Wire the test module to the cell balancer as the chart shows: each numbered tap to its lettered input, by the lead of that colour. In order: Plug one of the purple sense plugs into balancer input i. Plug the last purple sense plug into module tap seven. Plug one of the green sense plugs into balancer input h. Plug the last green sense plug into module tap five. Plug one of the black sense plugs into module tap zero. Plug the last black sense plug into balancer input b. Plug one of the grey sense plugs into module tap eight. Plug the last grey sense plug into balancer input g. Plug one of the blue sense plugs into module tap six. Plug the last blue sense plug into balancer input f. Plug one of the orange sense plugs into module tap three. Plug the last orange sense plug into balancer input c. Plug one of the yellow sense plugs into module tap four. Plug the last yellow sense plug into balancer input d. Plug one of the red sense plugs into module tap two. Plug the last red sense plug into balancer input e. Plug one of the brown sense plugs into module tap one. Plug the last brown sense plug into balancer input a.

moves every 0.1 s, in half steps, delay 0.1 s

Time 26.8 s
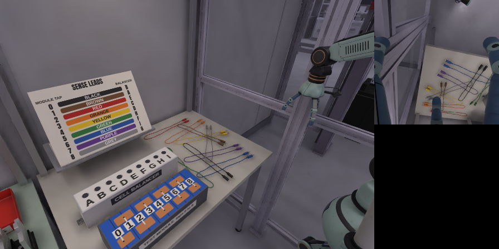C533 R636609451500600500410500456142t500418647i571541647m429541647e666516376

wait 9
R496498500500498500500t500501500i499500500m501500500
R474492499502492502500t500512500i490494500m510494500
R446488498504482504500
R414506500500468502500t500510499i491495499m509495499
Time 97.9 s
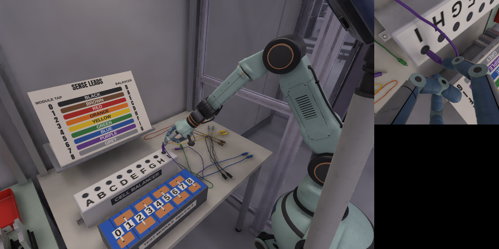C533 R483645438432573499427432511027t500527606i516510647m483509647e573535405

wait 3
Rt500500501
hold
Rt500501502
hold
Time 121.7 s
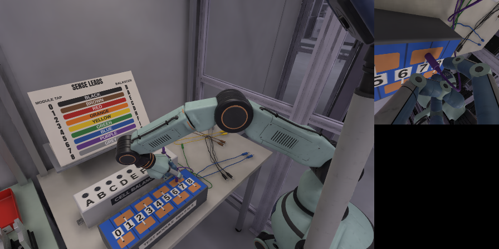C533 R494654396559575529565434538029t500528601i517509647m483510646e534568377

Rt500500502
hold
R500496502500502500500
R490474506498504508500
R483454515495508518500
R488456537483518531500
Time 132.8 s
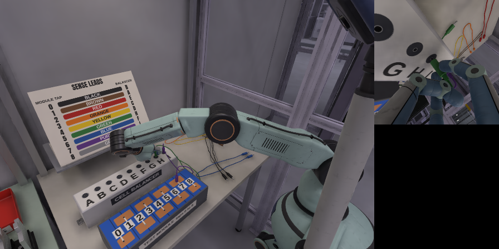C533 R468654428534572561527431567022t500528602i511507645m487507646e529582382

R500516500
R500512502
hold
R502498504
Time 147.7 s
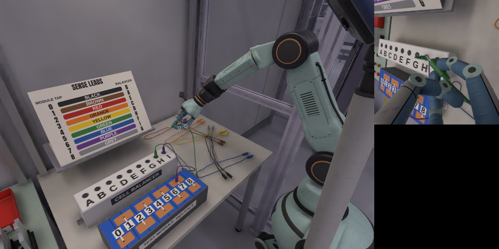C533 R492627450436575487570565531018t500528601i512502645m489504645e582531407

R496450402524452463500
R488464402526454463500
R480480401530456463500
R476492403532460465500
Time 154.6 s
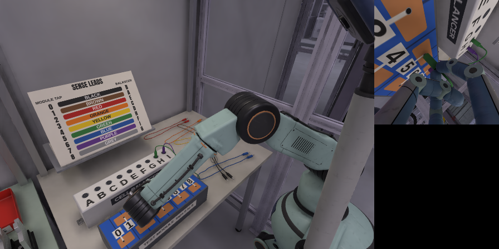C533 R480653381507562578501422562015t500529603i508503642m492503642e540560355

R500502500t500499498i486496491m514496491
Rt500499497
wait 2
R500508502
R500514504
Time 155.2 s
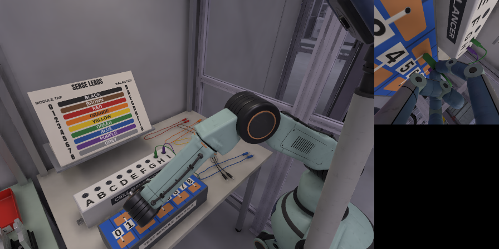C533 R480653381507562578501422562014t500528599i508502642m492502641e540560355

R500520502
R500524502
R500520502
Rt500501502
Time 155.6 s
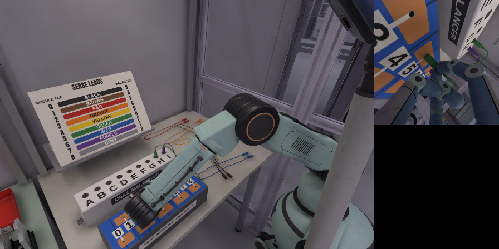C533 R480655381507562578501422562016t500528600i509505642m492505642e539561355

R500508506t500500499
R500498506
R500498504t500499499
R500500502i486496492m514496492
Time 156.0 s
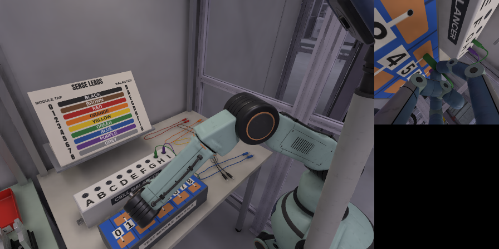C533 R480654382507562578501422562014t500528599i508503642m492502641e539561355

Rt500500501m514498492
hold
Rt500501502i504503500m495503501
Ri507504499m493504499
Rt500501502
Rt500500501i508504500m493504500
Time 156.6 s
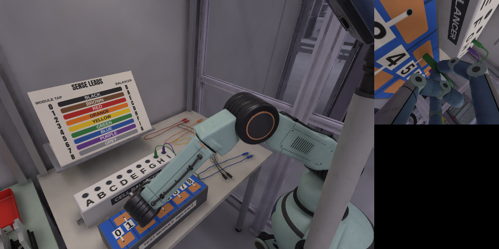C533 R480654382507562578501422562020t500528601i512504641m488504640e539561355

Rt500499498i506505504m494505504
Ri502503504m498503504
Ri498501503m501501503
Ri498500503m501500503
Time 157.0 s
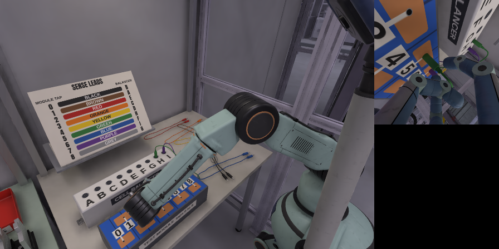C533 R480654382507562578501422562029t500528600i518509644m482509644e539561355

Rm500501502
Rt500500501m500501502
Rt500501501
Rt500501502
Rt500501502
R502494500500500502500
R504470498498498504500
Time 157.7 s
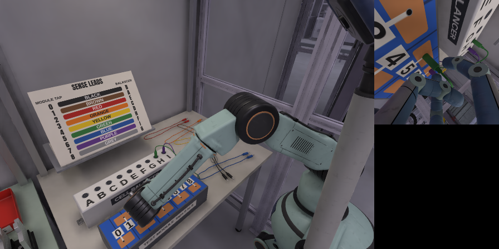C533 R480654382507562578501422562029t500529602i517509647m483510647e539561355

R510442504494500506500
R528430535486510507500
R545434570480520507500
R554452596476530505500
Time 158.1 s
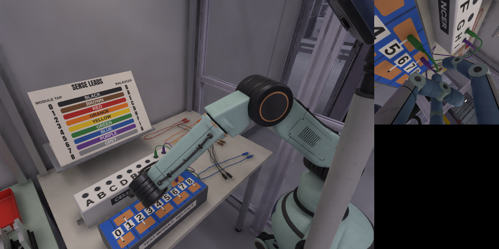C533 R485642387507568573508427568029t500529602i517509647m483510647e546551359

R555474606474534503500
R553490610472538505500
R555498610470540509500
R557504614470542511500
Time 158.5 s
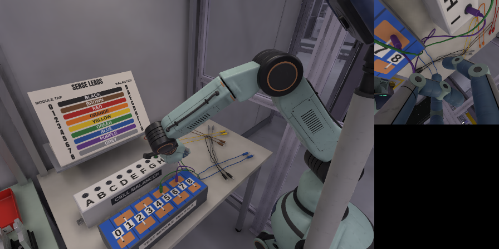C533 R497638409520582554530442576029t500529602i517509647m483510647e556539376

R555508614473544513500
R553512614475546517500
R553516612477546519500
R555520614481546519500
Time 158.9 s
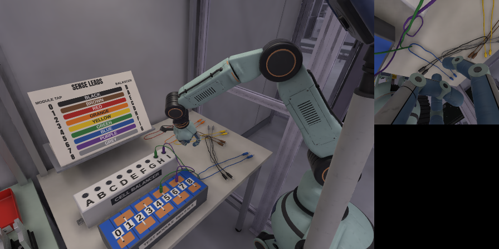C533 R510640433523593528561463570029t500529603i517509647m483510647e564536391

R555524612483544521500
R555528610485542523500
R555532610489542523500
R555536608493542520500
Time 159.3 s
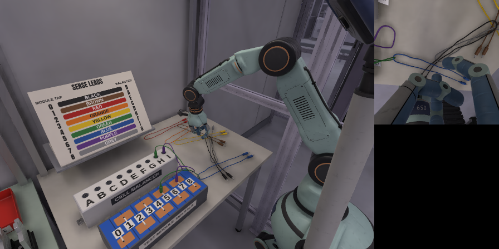C533 R522646456514599509585483549029t500529602i517509647m483510647e571537406

R553540606495540518500
R551548604495536516500
R546554594497530514500
R535556571498522508500
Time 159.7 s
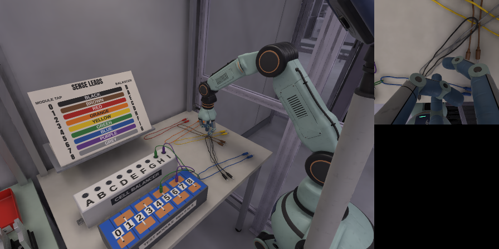C533 R533656479502600501597497523029t500529602i517509647m483510647e575543420

R522550543498514504500
R509530520
R502510506
hold
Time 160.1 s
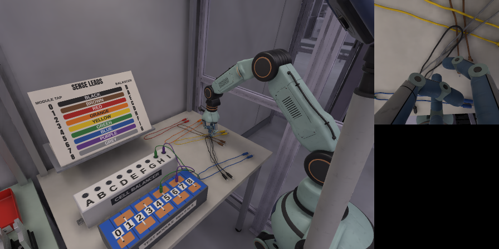C533 R537664487499600500599501514029t500529602i517509647m483510647e576550429

hold
R500508498t500489512i497499491m503498491
R498514498t500462528i497498486m504498486
R498520498t500460528i498499488
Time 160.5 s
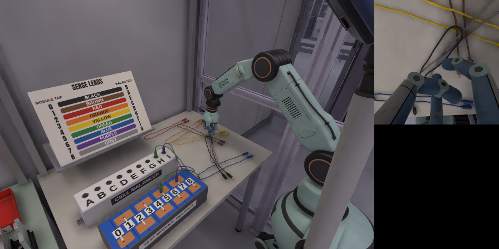C533 R537666487500600500599500514021t500523610i514508642m486508642e576550429

R500524500t500471516i500500494
R500528500t500486505
R500528498500502498500
R498528498
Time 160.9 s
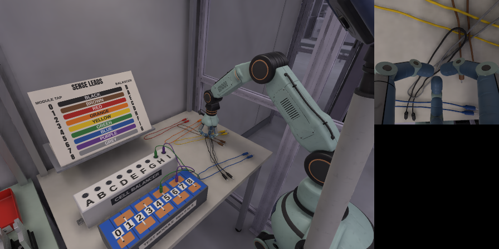C533 R537671487500600500599500514013t500486632i513507633m487507633e574553431

R498526498
R500522500
R500516500
hold
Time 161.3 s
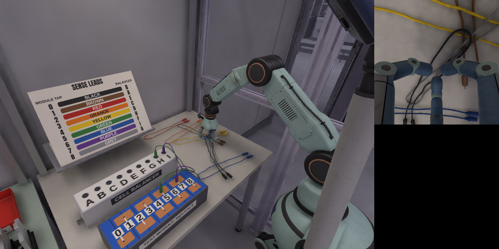C533 R537676487501600500599499513014t500485633i513507633m487508633e573556432

hold
hold
R500518500
R500536500
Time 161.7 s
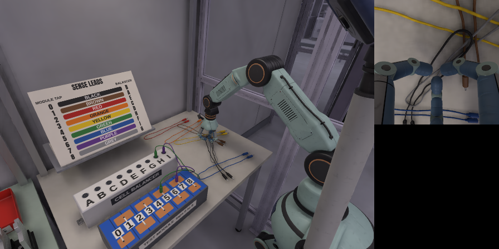C533 R537677487500600500599500513014t500485633i513507633m487508633e572557433

R498542500
R498536500
R500524500
hold
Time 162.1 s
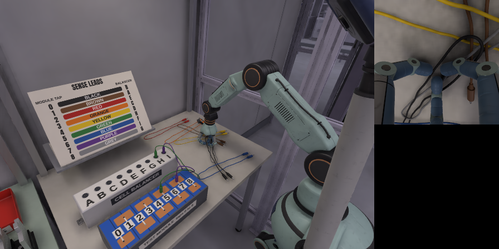C533 R536685487501600500599499513014t500485633i513507633m487508633e571561435

hold
hold
hold
Rt500505500i495498500m504497500
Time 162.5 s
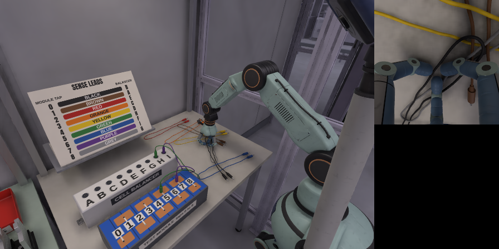C533 R537686487500600500599500513014t500485633i513507633m487507632e570562435

hold
Rt500505500i495498500m504497500
Rt500505500i495497500m505498500
Rt500505500i495497500m505498500
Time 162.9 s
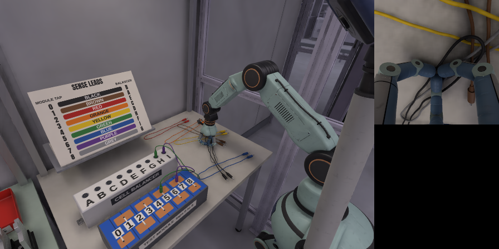C533 R537686487500600500599500513004t500490633i508505633m491505633e570562435

Rt500505500i495497500m505498500
Rt500506499i494496499m505497499
Rt500501499i499499499m506496499
Rt500504497i495497496m505497496
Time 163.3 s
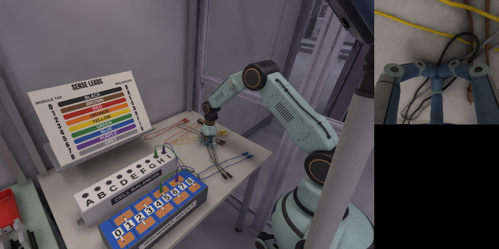C533 R537685487500600500599500513000t500493635i507504635m493504635e571562435

Rt500507495i492495493m508495493
Rt500509494i489494492m510494492
Rm510494492
hold
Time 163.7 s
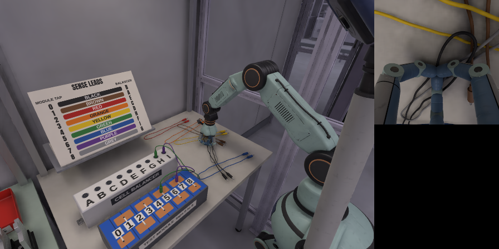C533 R536685487500600500599500513000t500493634i507504634m494504634e571562435

hold
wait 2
R500498500
R500492500
R500482500502500502500
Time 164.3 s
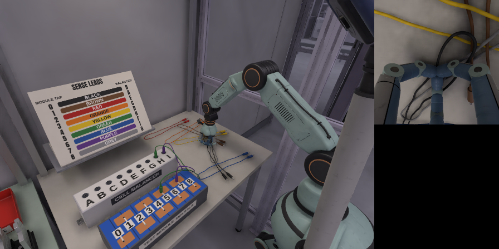C533 R537685487500600500599500513000t500493634i507504634m494504634e571562435

R500472498504500502500
R502450498504500504500
R502428496506500506500
R502410496508500506500
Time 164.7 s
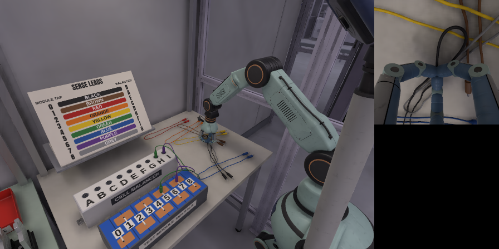C533 R537678486499600502599501514000t500493634i507504634m494505634e573556432

R504396492510500508500
R505388488512500507500
R507378486514500509500
R509376482514500509500
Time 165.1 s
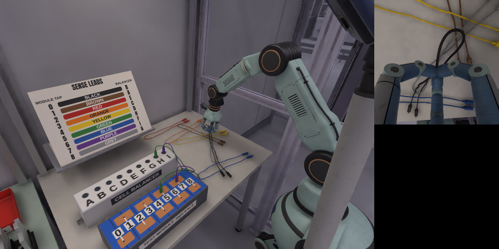C533 R537656485493599511599506514000t500493634i507504634m494505634e580541421

R511372477515500511500
R511374475515498511500
R513376475517498511500
R513378471519500513500
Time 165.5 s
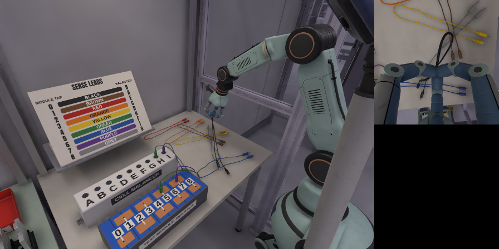C533 R539629481484596523598512515000t500493634i507504635m494505634e592526404

R515378469519500513500
R517376467519498513500
R517376469521498515500
R515380469521498515500
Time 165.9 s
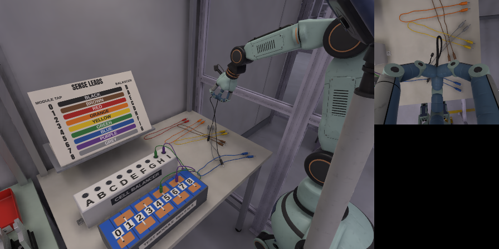C533 R542602474475590536596520518000t500493634i506504635m494505634e606518385

R515378469521498517500
R513378471523498517500
R513376475523500517500
R511378479523500517500
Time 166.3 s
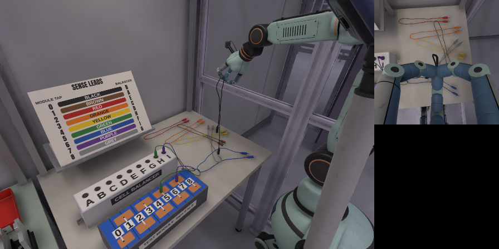C533 R545575468463578550593528524000t500493634i506504635m494505634e619516367

R507380486523500517500
R504400490519500513500
R502426496514500509500
R500462500
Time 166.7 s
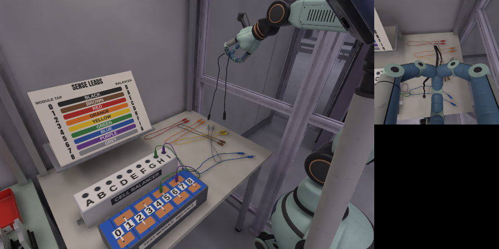C533 R547549465455564562589534529000t500493634i506504635m494505634e626517357

R500488500502500502500
hold
R500500500
hold
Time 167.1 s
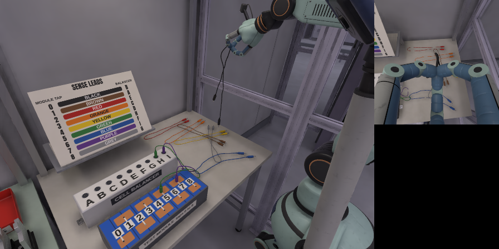C533 R547544465454561564588535530000t500493634i506504635m494505634e627517356

hold
hold
hold
hold
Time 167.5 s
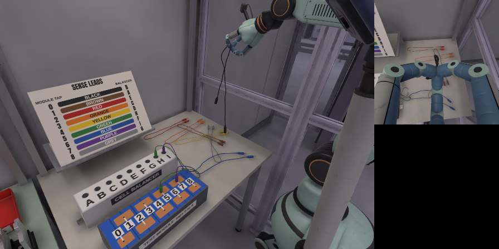C533 R546544465454561564588535530000t500493634i506504635m494505634e627517356

hold
hold
hold
hold
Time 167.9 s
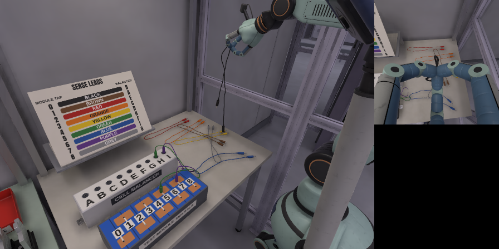C533 R546544465454561564588535530000t500493634i506504635m494505634e627517356

hold
hold
hold
hold
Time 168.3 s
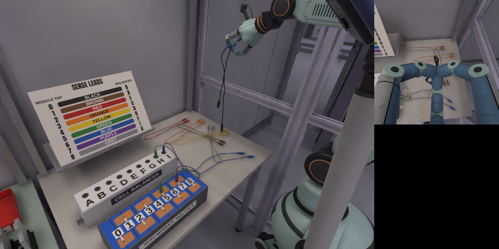C533 R546544465454561564588535530000t500493634i506504635m494505634e627517356

hold
hold
hold
hold
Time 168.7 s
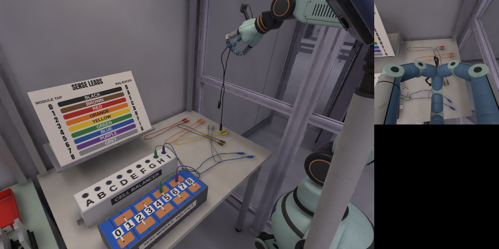C533 R546544465454561564588535530000t500493634i506504635m494505634e627517356

hold
hold
hold
hold
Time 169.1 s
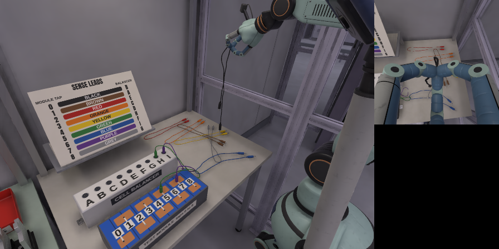C533 R546544465454561564588535530000t500493634i506504635m494505634e627517356

hold
hold
hold
hold
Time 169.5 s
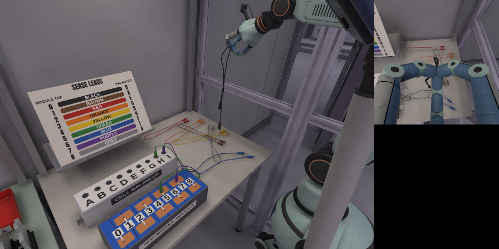C533 R546544465454561564588535530000t500493634i506504635m494505634e627517356

hold
hold
hold
hold
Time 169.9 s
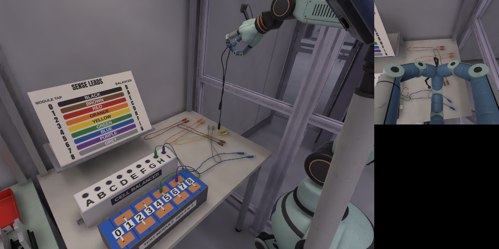C533 R546544465454561564588535530000t500493634i506504635m494505634e627517356

hold
hold
hold
hold
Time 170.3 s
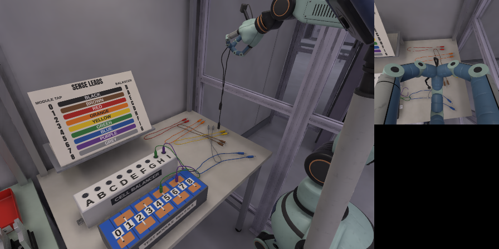C533 R546544465454561564588535530000t500493634i506504635m494505634e627517356

hold
hold
hold
hold
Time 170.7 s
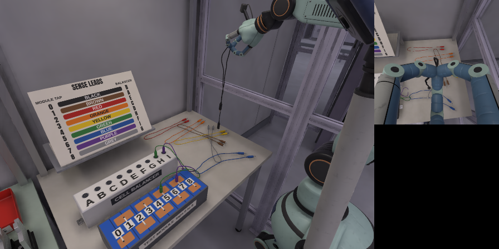C533 R546544465454561564588535530000t500493634i506504635m494505634e627517356

hold
hold
hold
R514500495502502500500
